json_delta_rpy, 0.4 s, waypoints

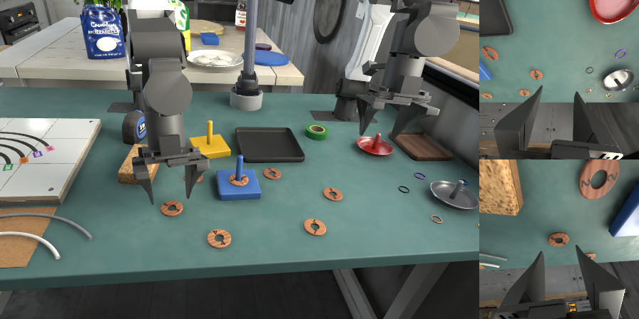R 485 -176 34, 38 11 -92, -27 96 0, 58. L 389 219 124, 23 -4 -97, 19 98 1, 58. Camera 904 -108 391, -83 10 -55, 7 100 7

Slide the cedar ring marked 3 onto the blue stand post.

{"right": {"position": {"x": -2.4, "y": 0.1, "z": -20.9}, "rotation": {"roll": 0.3, "pitch": -1.0, "yaw": 0.1}}}
